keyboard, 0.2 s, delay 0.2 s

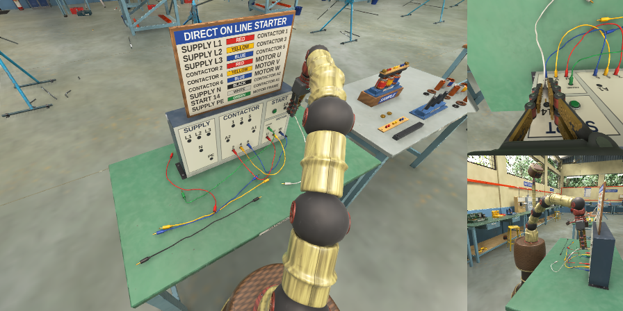R 293 561 839, -9 98 16, -87 0 -49, 12. Base. Head -25 46. Camera 803, 0 72 69, 100 0 0

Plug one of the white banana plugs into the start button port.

> x6
